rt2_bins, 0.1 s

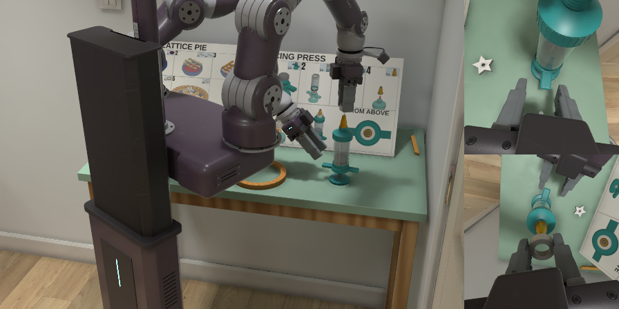R 455 -165 1034, -1 0 -100, 63 78 -1, 32. L 435 -99 881, 25 -62 -74, -93 -38 0, 40. Base. Camera -810 -999 1679, 62 63 -47, 70 -71 -2

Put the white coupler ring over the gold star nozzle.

0 128 128 128 128 128 128 185 127 127 125 128 128 128 146 128 128 128
